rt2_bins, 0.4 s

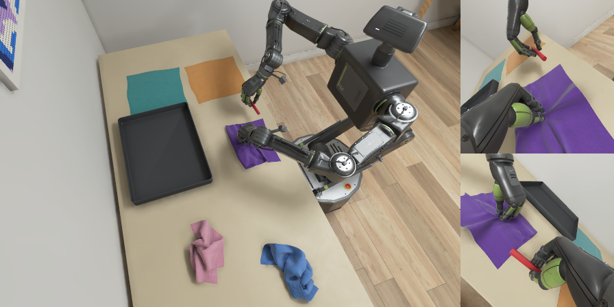R 473 -166 845, -1 1 -100, 98 20 -1, 10, tips 15 33 124, 21 58 125, 4 57 125, -13 55 122, -27 55 109. L 545 5 799, 0 -4 -100, -5 100 -4, 0, tips 15 -40 126, 22 -53 126, 4 -50 127, -13 -47 122, -27 -49 109. Base. Camera 861 637 1835, -17 -49 -85, -95 32 0

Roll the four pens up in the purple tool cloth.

0 128 128 128 128 128 128 255 128 128 128 128 128 128 128 128 128 128 128 128 128 128 128 129 128 130 128 128 128 255 128 125 126 128 130 127 128 129 127 128 128 128 128 128 128 128 128 128
